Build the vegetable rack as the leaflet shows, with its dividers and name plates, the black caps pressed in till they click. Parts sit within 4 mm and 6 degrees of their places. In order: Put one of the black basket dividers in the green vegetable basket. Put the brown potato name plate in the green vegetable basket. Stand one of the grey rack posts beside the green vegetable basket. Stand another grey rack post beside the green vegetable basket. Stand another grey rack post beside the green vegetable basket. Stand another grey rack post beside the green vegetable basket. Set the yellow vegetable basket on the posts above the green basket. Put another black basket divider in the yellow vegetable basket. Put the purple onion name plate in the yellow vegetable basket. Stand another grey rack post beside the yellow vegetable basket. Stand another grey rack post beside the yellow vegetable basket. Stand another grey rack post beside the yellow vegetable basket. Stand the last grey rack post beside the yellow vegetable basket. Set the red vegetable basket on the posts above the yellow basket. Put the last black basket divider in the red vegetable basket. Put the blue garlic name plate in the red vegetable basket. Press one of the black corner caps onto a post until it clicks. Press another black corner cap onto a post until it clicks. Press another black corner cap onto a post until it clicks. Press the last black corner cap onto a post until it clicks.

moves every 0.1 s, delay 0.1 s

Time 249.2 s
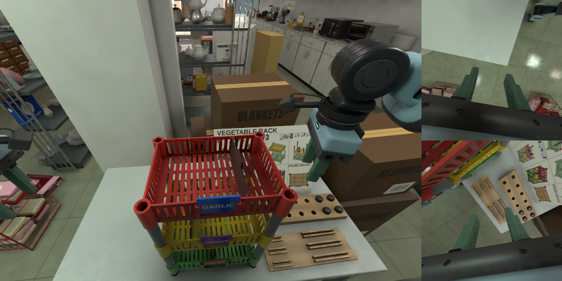C540 R562577312501600500527500596044e630534280 L407577294500600500509500400045e363527231 E493540

R536537517500506500500e517515480
R535537518501506500500e515515481
R535537517501507500500
R535537517500507500500
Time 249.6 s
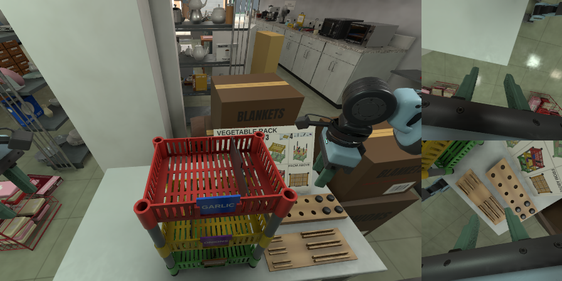C540 R575591319501600500534500594044e636539274 L407577295500600500509500400045e363527231 E493540

R535536517500506500500
R535537517501506500500
R534537517501507500500
R535536517500507500500
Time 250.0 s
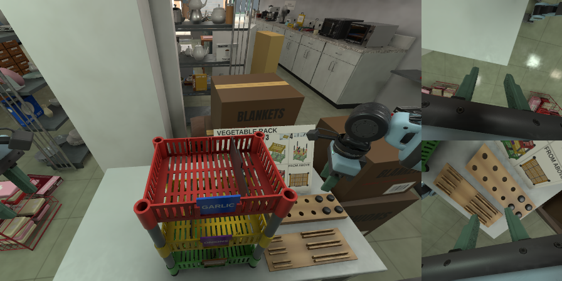C540 R590607326500600500543500590044e639544268 L407577295500600500509500400045e363527231 E493540

R535536517500506500500
R535537517501506500500
R534537517501507499500e498506503
R534536517500507500500e495506508
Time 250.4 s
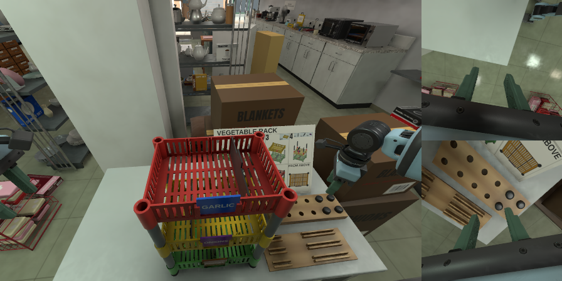C540 R605623334500600500552500586044e640549267 L407577295500600500509500400045e363527231 E493540

R534536517501506500500e494508510
R534537516501506500500
R531538515500506500500
R525535513500505500500
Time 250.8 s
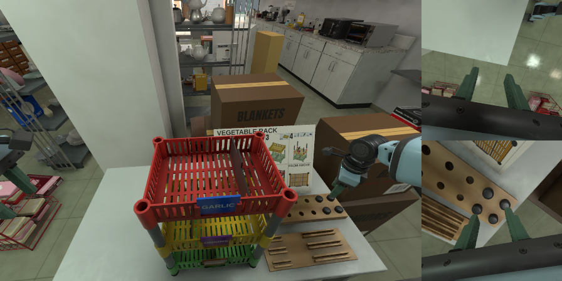C540 R620639341500600499560500580044e637552271 L407577294500600500509500400045e363527231 E493540

R515529508
R507519504501501499500
R502508501
hold
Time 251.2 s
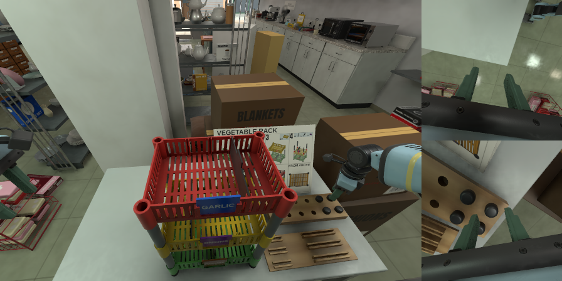C540 R626650344501600499562500578044e633558276 L407577294500600500509500400045e363527231 E493540

hold
R500500501
hold
hold
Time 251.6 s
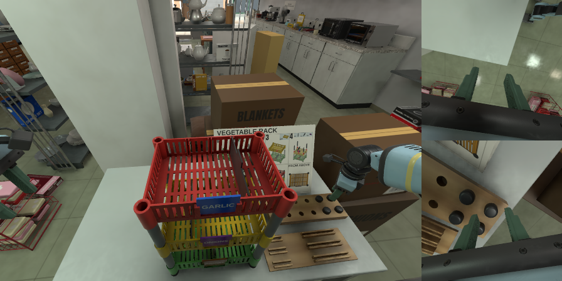C540 R626650344501600500563500578044e633558276 L407577294500600500509500400045e363527231 E493540

R500507499500501501500
R500513498
R500516499
R500514500
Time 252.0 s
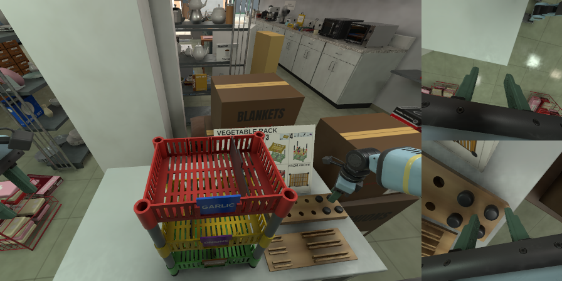C540 R626655343500600500563500577044e632560277 L407577294500600500509500400045e363527231 E493540

R500508500
hold
R500500500
hold
R500500500500500500460
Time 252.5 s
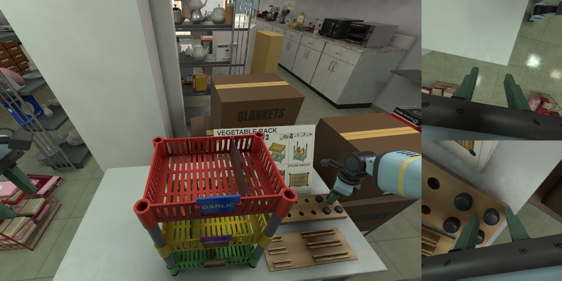C540 R626657343500600500563500577044e631561278 L407577294500600500509500400045e363527231 E493540

R500500500500500500460
R500500500500500500462
hold
R500498500
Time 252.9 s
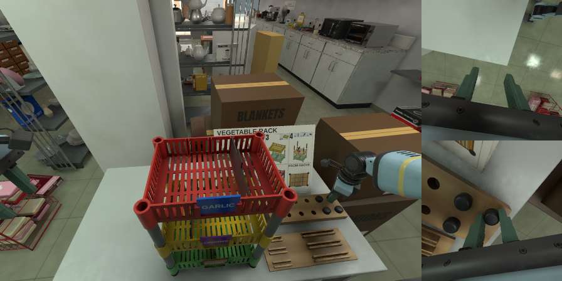C540 R626657343500600500563500577025e631561278 L407577294500600500509500400045e363527231 E493540

R500489500
R499477500
R491464499
R482456497e510479491
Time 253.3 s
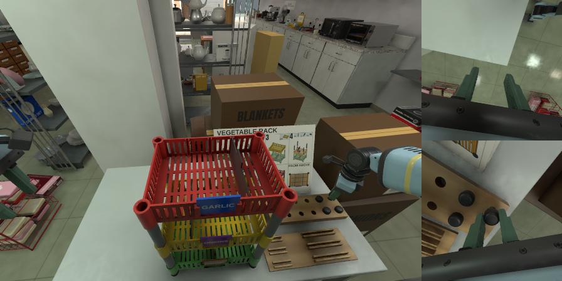C540 R625650343500600500563500577025e633559276 L407577294500600500509500400045e363527231 E493540

R474455496e508479492
R468457495
R464459496
R463460496
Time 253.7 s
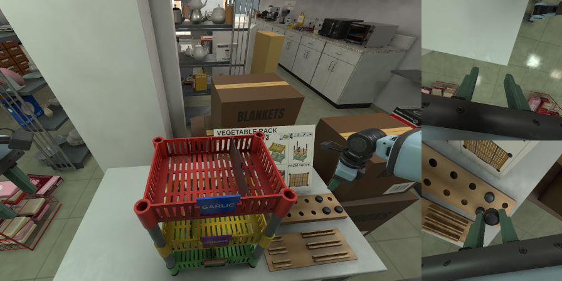C540 R611629342500600500563500577025e637550272 L407577295500600500509500400045e363527231 E493540

R462461496
R462460495
R462461495499500501500
R462461495e492486512
